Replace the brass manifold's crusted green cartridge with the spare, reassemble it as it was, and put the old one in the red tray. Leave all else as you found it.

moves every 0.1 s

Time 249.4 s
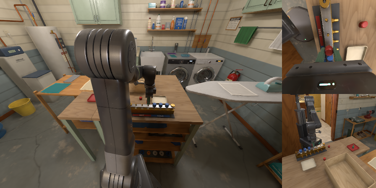C535 R514613378500600500505500600027e483514300

hold
hold
R500504499
R500508499
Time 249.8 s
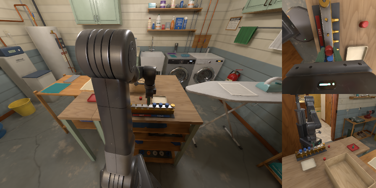C535 R514615378500600500505500600027e484514301

R500510500
R499510500
R499511499
R500512499
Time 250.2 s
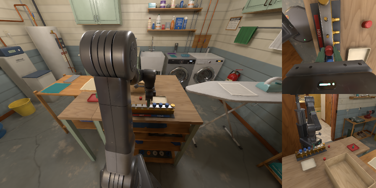C535 R514620378500600500505500600027e484514303

R500508499
hold
hold
R499501499499500500515
hold
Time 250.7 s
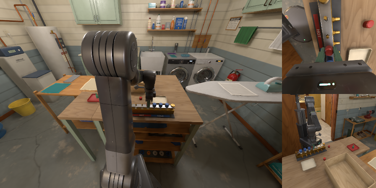C535 R514621378500600500505500600027e484514304

hold
hold
hold
R500499500
